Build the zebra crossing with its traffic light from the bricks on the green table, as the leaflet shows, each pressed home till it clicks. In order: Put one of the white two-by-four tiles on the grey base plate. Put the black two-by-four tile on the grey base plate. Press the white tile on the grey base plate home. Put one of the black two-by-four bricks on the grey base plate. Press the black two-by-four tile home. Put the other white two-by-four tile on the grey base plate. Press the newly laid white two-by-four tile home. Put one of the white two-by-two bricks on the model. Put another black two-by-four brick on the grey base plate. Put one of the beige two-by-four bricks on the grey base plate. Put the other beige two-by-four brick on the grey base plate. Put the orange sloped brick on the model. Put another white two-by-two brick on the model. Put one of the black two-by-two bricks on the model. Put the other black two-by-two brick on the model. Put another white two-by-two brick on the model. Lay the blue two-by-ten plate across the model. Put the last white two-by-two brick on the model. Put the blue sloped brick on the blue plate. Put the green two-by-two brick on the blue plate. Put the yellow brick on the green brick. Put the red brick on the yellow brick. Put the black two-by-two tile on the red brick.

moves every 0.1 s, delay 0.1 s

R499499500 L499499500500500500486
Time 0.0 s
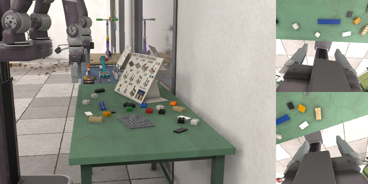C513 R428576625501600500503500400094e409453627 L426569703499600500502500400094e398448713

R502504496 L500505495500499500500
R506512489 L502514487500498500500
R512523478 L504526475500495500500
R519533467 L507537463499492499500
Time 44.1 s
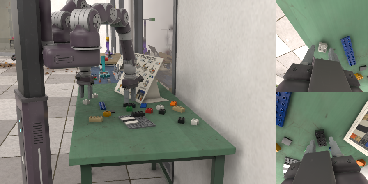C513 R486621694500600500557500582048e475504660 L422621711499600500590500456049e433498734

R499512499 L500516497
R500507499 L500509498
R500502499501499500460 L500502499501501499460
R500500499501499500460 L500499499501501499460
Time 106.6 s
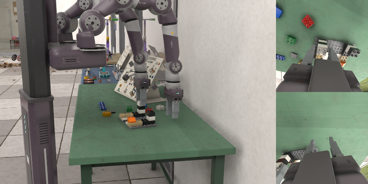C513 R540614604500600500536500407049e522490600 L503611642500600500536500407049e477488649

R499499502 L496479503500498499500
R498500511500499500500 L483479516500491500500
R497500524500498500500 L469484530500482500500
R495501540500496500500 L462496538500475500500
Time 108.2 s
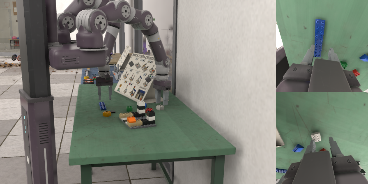C513 R531619678500600499563499422049e504507645 L450618694500600499599500515049e465492702

hold
hold
R500499499500500500500
hold
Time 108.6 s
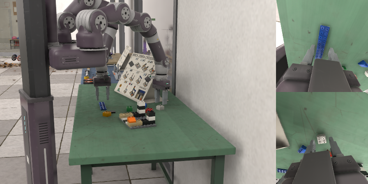C513 R531619682500600500564500423049e503509646 L448619696500600500598500521049e462494706

hold
hold
hold
R500499498
R501499498 L500499498
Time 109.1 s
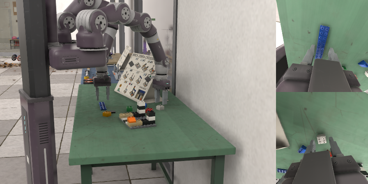C513 R531619682500600500564500423049e503509646 L448619696500600500598500521049e462494706

hold
hold
hold
R497505499 L498508496500501500500
R495512499500501500500 L498517492
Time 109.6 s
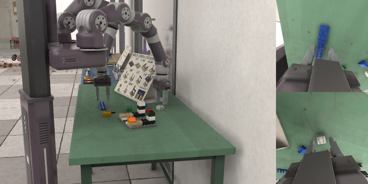C513 R531619682500600500564500423049e503509646 L448619696500600500598500521049e463494705

R496514499 L498520494
R498513499 L499518498
R499508499 L500511499
R500501500501500499460 L500502499501500500460
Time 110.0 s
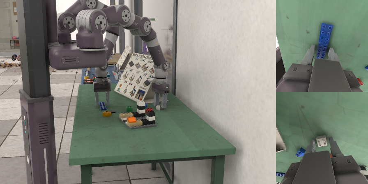C513 R530625682500600500563500422049e502515646 L448627694500600500598501520049e464503704

R499499499500500499460 L499499499501500500460
R499499499500500500460 L499499499500500499468
R500499499500500500490
R500497499500500500490
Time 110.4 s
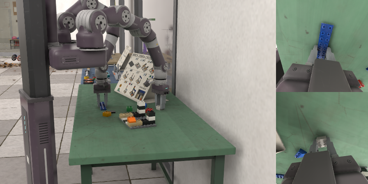C513 R530625682500600500563500422031e502515646 L447628694500600500598500520031e465504704

R499488499500500500490
R498477495
R495470478500503500500
R490469458500505501500
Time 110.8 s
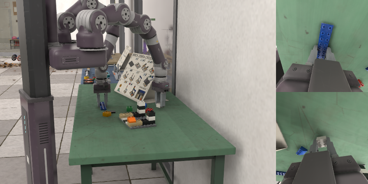C513 R530620681501600500563500422031e502509646 L448628694500600500598500520031e464504704

R487474446500507501500
R486482440499508501500
R485488438499509500500
R485490437499509500500
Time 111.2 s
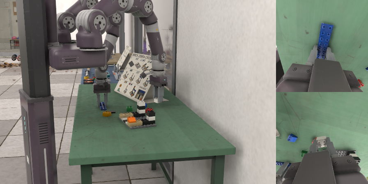C513 R525610660500600501555501417031e504490637 L447628694500600500598500520031e464504704

R485490437499509501500
R485491438499509501500
R485493439499508500500
R486495444499507500500
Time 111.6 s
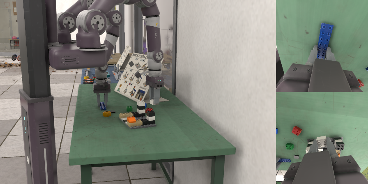C513 R520605632500600501543501410031e508480623 L447628694500600500598500520031e464504704

R489501459
R492506475500502501500e511505484
R496505488e507505493
Re502502498
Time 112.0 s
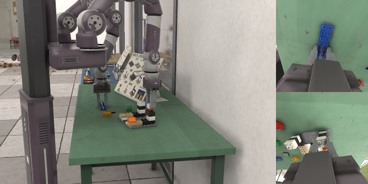C513 R516606614500600501537501407031e512479611 L447628694500600500598500520031e465504704

R499499500
hold
hold
hold
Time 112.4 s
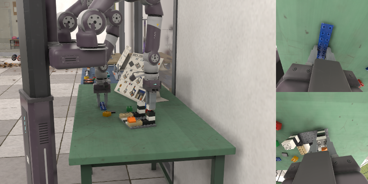C513 R515606613500600500537500407031e512480611 L447628694500600500598500520031e465504704

hold
R499500500
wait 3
R499502500500501500500
R499505500
R500505500
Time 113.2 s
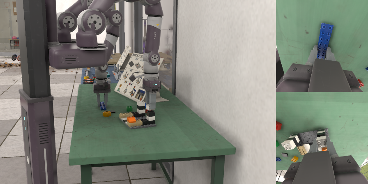C513 R515607613500600500536500407031e513480611 L448628694500600500598500520031e465504704

R500504500
R500502500
hold
R500500500
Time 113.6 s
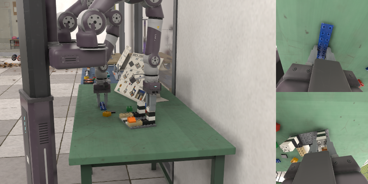C513 R516609613500600500536500407031e513482611 L448628694500600500598500520031e465504704

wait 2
R500503500
R500505500
R500506500
R500506500
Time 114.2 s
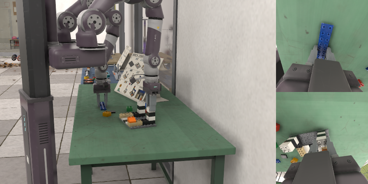C513 R516609613500600500536500407031e514483611 L447628694500600500598500520031e465504704

R499506500
R499507500
hold
hold
R500503499
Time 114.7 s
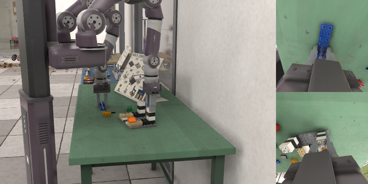C513 R516610613500600500536500407031e513483612 L447628694500600500598500520031e465504704

R500500499500500500518
R499499500500500500500
hold
hold
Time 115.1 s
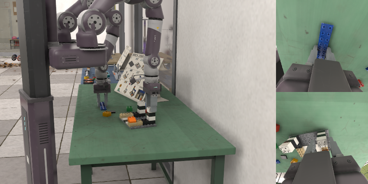C513 R516610614500600500536500407049e513483612 L448628694500600500598500520031e465504704

R499497499
R500487499
R500476503500499500500
R498469518500494500500
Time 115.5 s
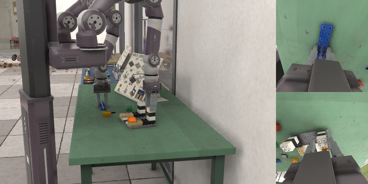C513 R516607613500600500536500407049e512481611 L448628694500600500598500520031e465504704

R496470535500488500500
R496485550500483500500
R495504559500481500500
R495515562500479500500
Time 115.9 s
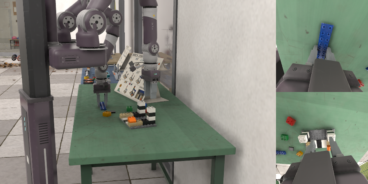C513 R514596627501600500551500414049e504471620 L447628694500600500598500520031e465504704

R495519561500478501500
R494521559501478501500
R494522560501478500500
R494521560501478500500
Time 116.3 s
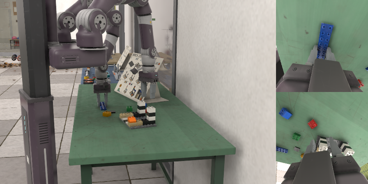C513 R512604654500600499576500434049e498481637 L448628694500600500598500520031e465504704

R494521560501479500500
R495521559502481500500
R495520555502483500500
R495516542501488500500
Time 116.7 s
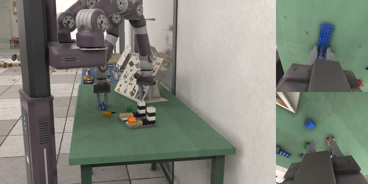C513 R510614681500600499592499461049e492497650 L447628694500600500598500520031e465504704

R497510527501493500500
R498505514
hold
hold
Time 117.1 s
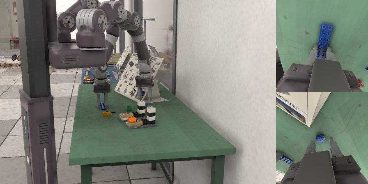C513 R508619694500600499596500473049e489508655 L447628694500600500598500520031e465504704

hold
hold
R498506498501499500500
R496513497501498500500
